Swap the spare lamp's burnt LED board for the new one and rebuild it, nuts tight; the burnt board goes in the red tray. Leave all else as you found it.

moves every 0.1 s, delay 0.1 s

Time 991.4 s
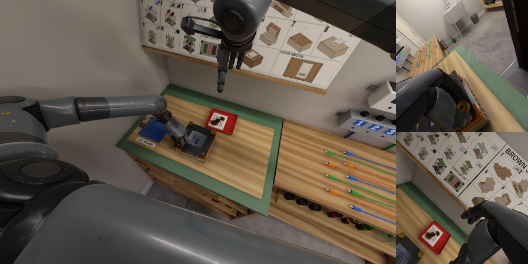C555 R516564345500600500527500596096t517487622i529606623m506607625r482607621e592526286 L473652340501600500423501563018t517470623i525435624m506435624r486457556e399567307 E516556

L500500501500558501500
L500501501500558500500e538506524
L500501500501556500500
L500501500501535501500
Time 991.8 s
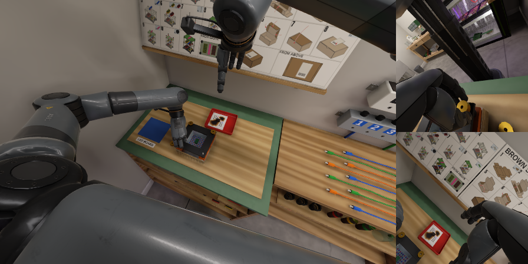C555 R516564345500600500527500596096t517487622i529606623m506607625r482607621e592526286 L473652340501600499500501600018t517470623i525435624m506435624r486457556e414571317 E516556

L500501500501513501500
hold
Lt500487496
Lt500489497i500505498m500505498
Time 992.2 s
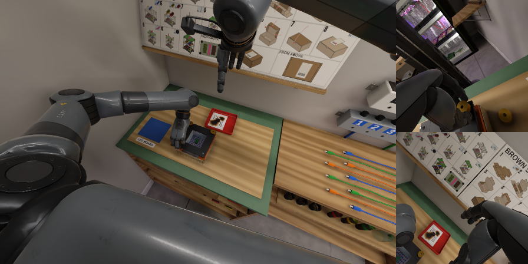C555 R516564345500600500527500596096t517487622i529606623m506607625r482607621e592526286 L473652341500600500521500598018t517470623i525435624m506436624r486457556e416571319 E516556

Lt500496499i500502499m500502499
L499500499500499500500t501500500i500499500m500499500
Lt500501500i500499500m500499500
L498500499500496500500t500501500i500498500m500498500
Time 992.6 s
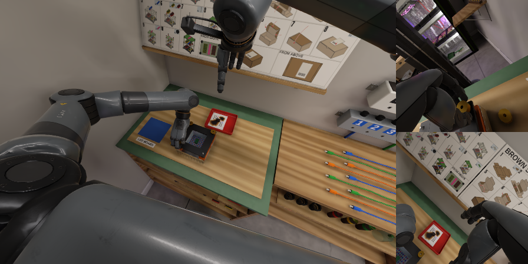C555 R516564345499600500527500596096t517487622i529606623m506607625r482607621e592526286 L473652340500600500520500598021t517472623i525435624m506435624r486457556e416571318 E516556

L499499499500478500500t500502500i500497500m500498500
L500498499500457501500t501504500i500495501m500495500r500500501
L500497498500447501500t500506500i500495501m500494501r500501505e468492482
L500497498500444500500t500504500m500496500r500503507
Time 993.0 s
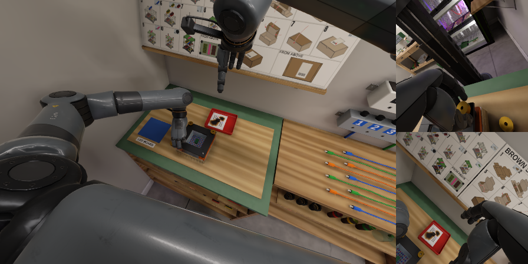C555 R516564345499600500527500596096t517487622i529606623m506607625r482607621e592526286 L472652340499600500477500597029t517476624i526430625m506431624r486457557e407570313 E516556

L502498498500444500500i500498500m500498500r500502507
L503499498500444500500r500501505e465484473
L503499499500446500500r500500503
L503499499500448500500r500500502
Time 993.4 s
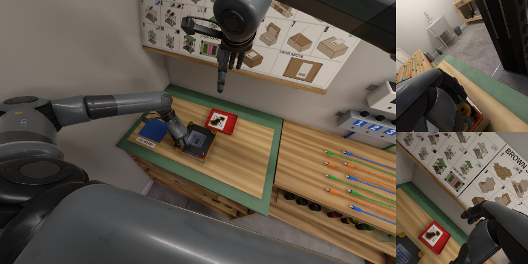C555 R517564345500600500527500596096t517487622i529606623m506607625r482607621e592526286 L473651340499600499412499548035t517479624i526428625m506428624r487460565e393563303 E516556

L502500500501453500500
L501500501501459500500
L500500501501465499500e487505478
L500499501501467499500
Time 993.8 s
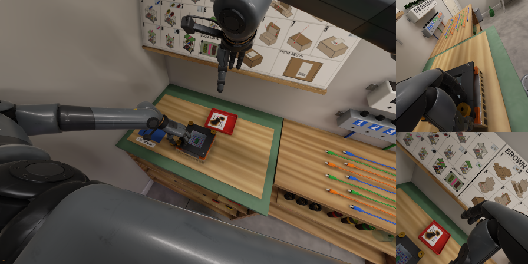C555 R516564345499600500527500596096t517487622i529606623m506607625r482607621e592526286 L473651340498600499401498489035t517479624i526428625m506428624r487460566e387559296 E516556

L500499502501465499500
L500498503501463499500
L499499502501457500500e500550462
L500499501501449501500
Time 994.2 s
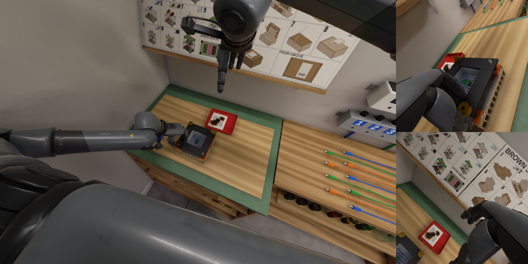C555 R516564345499600500527500596096t517487622i529606623m506607625r482607621e592527286 L473651340500600498424499435035t517479624i526428625m506428624r487460567e383575280 E516556

L501499500501445501500
L502499500501444501500
L501499500501444501500e546555486
L500500499501444501500
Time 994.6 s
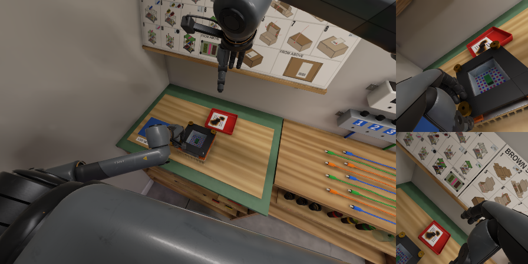C555 R517563345500600500527500596096t517487622i529606623m506607625r482607621e592526286 L474651340500600498496498400035t517479624i526428625m506428624r487460567e397601269 E516556

L500501500501449501500
L499503500500455501500e550530502
L500502501500464501500
L501500503500473501500
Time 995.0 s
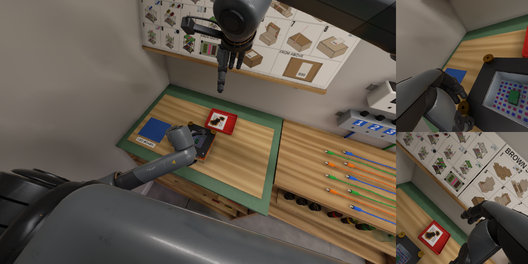C555 R516564345500600500527500596096t517487622i529606623m506607625r482607621e592526286 L473652340501600499563499422035t517479624i526428625m506428624r487460567e417615268 E516556

L501499503500484501500
hold
hold
L500500499
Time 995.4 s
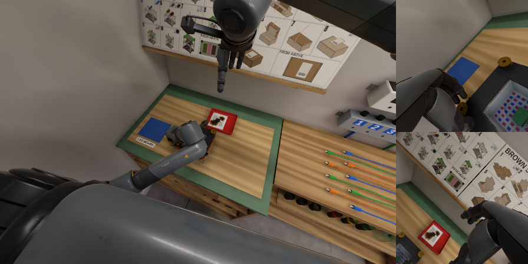C555 R516564345500600500527500596096t517487622i529606623m506607625r482607621e592526286 L473652340500600500577500437035t517479624i526428625m506428624r487460567e423617269 E516556

hold
hold
Lt500496500i500505500m500504500
L500500500500501500500t500490500i499506500m500510500
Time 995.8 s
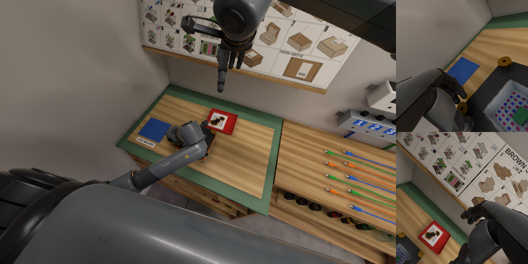C555 R516564345500600500527500596096t517487622i529606623m506607625r482607621e592526286 L473652340500600500577500436034t517479624i526428625m506428624r487460567e423617269 E516556

Lt500495500i499506500m500505500
L500499500500501500500t500499500i499506500m500505500
L500499500500502500500t500497499i500502499m500501499
L500500500500506500500t500490497i500504498m500504498r500500498
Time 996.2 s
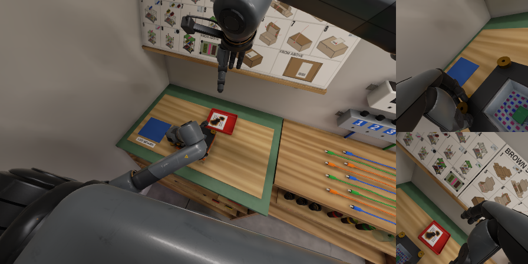C555 R516564345499600500527500596096t517487622i529606623m506607625r482607621e592526286 L473652340500600500576500435022t517474624i525436625m506435625r487460567e423617269 E516556

L501500499500525500500t501488497i500503498m500504498r500500497e469487499
L501499498501546500500t500494499i500501500m500502499r500500497
L500499498501556499500t500493499i500501500m500504499r500500497
L499499499500558499500t500492498i500503499m500505498r500500497e439453503
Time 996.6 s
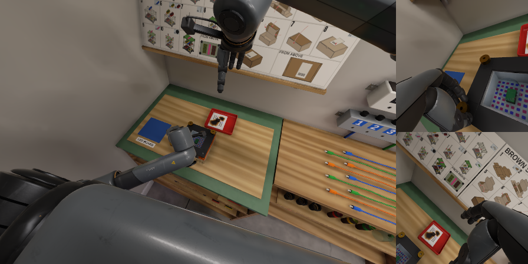C555 R516564345499600500527500596096t517487622i529606623m506607625r482607621e592527286 L474652340499600500527500404020t518472623i525436624m506435624r487460563e404607268 E516556

L498500500500559499500t500490497i500504499m500506498r500500497
L498500501500558499500t500489497i500505499m500506498r500500497e454438518
L498500501500557499500t500487497i500506499m500506498
L497500501499554499500t500486496m500507497r500499497
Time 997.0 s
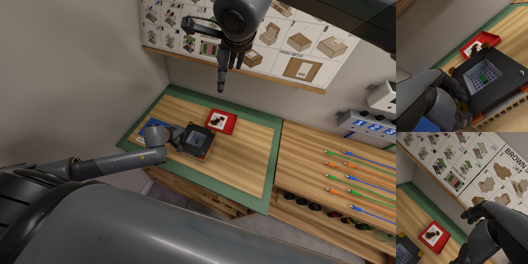C555 R516564345499600500527500596096t517487622i529606623m506607625r482607621e592526286 L474652340499600500442499418019t518471623i525437624m506435624r487460559e384581277 E516556

L497500502499546499500
L499500501500539499500t499487496
L500500501500535499500m500507498r500499499
L500500500500533500500
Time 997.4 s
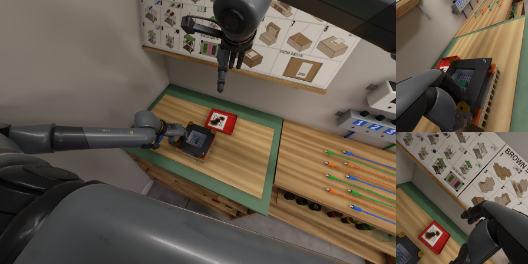C555 R516564345500600500527500596096t517487622i529606623m506607625r482607621e592526286 L473652340500600500405500468018t518471623i525437624m506436624r487458557e384561292 E516556

L501499499500532500500
L501499500499535500500
L501499500499541499500
L501499500499545499500
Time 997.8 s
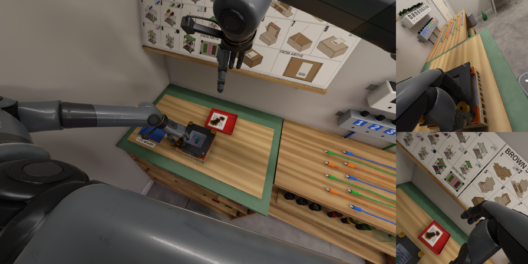C555 R516564345500600500527500596096t517487622i529606623m506607625r482607621e592526286 L473652340499600500402499520018t517471623i525437624m506435624r487458557e390559301 E516556

L501499500499551499500
L500499501499556499500
L500499502500558500500e537513529
L500499501500559500500
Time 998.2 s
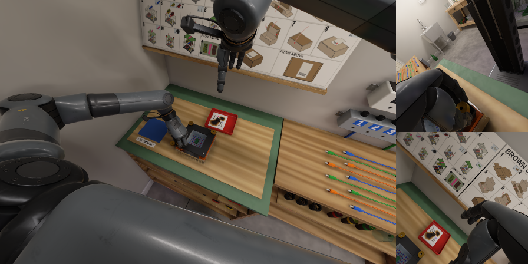C555 R516564345500600500527500596096t517487622i529606623m506607625r482607621e592526286 L473652340500600500447500585018t517471623i525437624m506435624r487458557e403567311 E516556

L500499501500559500500
L501500501500556500500
L501500500500536501500
L501499499500514501500
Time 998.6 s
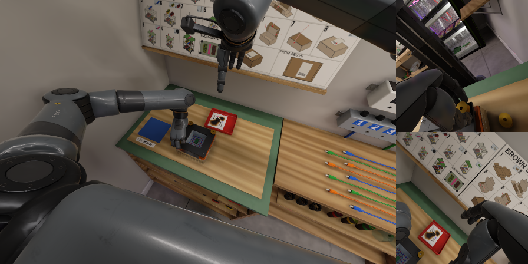C555 R516564345500600500527500596096t517487622i529606623m506607625r482607621e592526286 L472652340500600500519500598018t517471623i525437624m506435624r487458557e415570318 E516556

hold
hold
Lt500493498i500503499m500504498
L501500499500499500500t500499500i500501500m500501500
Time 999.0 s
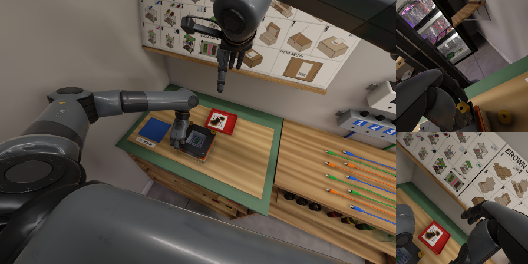C555 R516564345500600500527500596096t517487622i529606623m506607625r482607621e592526286 L473652340500600500521500598019t517472623i525437624m506435624r487458557e416570318 E516556

Lt500501500i500499500m500499500e500497501
L500499500500495500500t500501500i500498500m500498500
L500499500500475500500t500501500i500497500m500497500
L500498499500455501500t500502500i500497500m500497500
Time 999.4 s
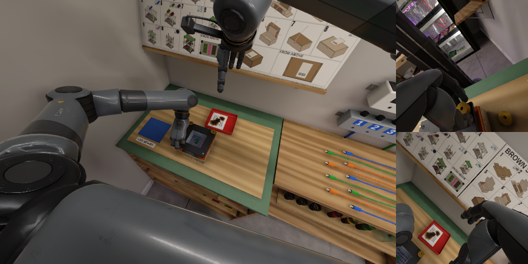C555 R516564345499600500527500596096t517487622i529606623m506607625r482607621e592526286 L472652340500600500504500600023t518474623i525435624m506433624r487458557e413569318 E516556

L500497498500446500500t500505500i501493500m500495500r500501503e468492482
L500497498500444500500t499505500m500495500r500502506
L501498498500444500500t499503500r500502506
L503499498500444500500r500501506
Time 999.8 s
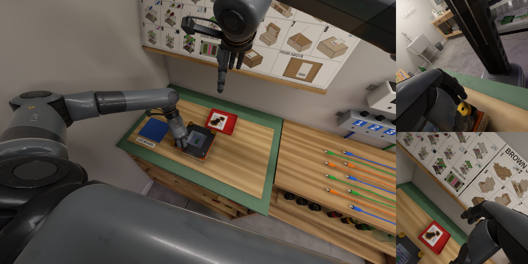C555 R517564345500600500527500596096t517487622i529606623m506607625r482607621e593527286 L473651340499600500429499571034t517479623i526428624m506428624r487460562e399565308 E516556

L503499499500445500500i500499500r500500504e471480475
L502500499500449500500
L501501500500455500500r500500502
L501501500501462499500r500500501
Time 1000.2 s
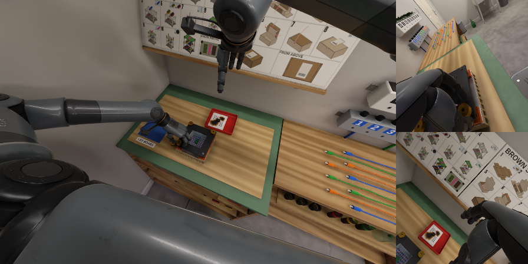C555 R516564345499600500527500596096t517487622i529606623m506607625r482607621e592527286 L473651340498600499400498502035t517479623i526428624m506427624r487460566e388558299 E516556

L500500501501467499500e486506478
L500500501501468499500
L499500502501466500500
L499498502501463500500
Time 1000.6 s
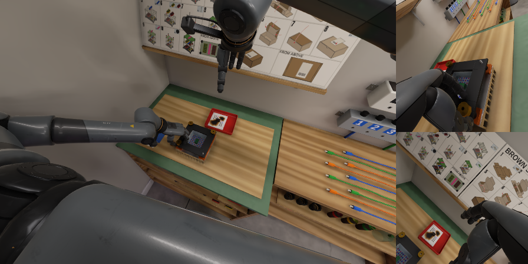C555 R516564345499600500527500596096t517487622i529606623m506607625r482607621e592526286 L473651340499600499412499453035t517479623i526428624m506427624r487460567e383564289 E516556

L499499502501457500500e499549463
L500500501501450500500
L500500500501445501500
L501500500501443501500e535562478
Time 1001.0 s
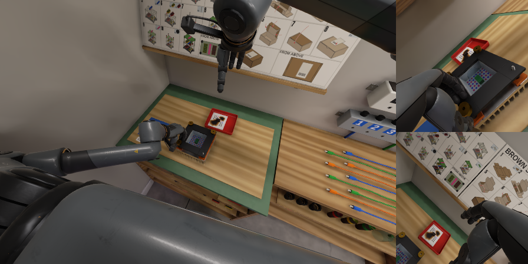C555 R517564345500600500527500596096t517487622i529606623m506607625r482607621e593526286 L473651340500600499465499406035t517479623i526428624m506427624r487460567e387588274 E516556

L501500499501444501500
L500501499500444501500
L499502499500449501500e552541499
L499502500500457502500
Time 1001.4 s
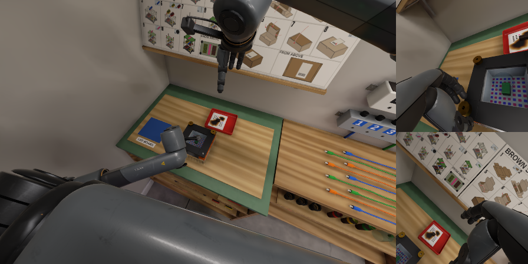C555 R516564345500600500527500596096t517487622i529606623m506607625r482607621e592526286 L473652340501600500545499411035t517479623i526427624m506427624r487460567e407609269 E516556

L500501501499465502500
L502501502499474501500
L503500502500485501500
L501500501500494501500
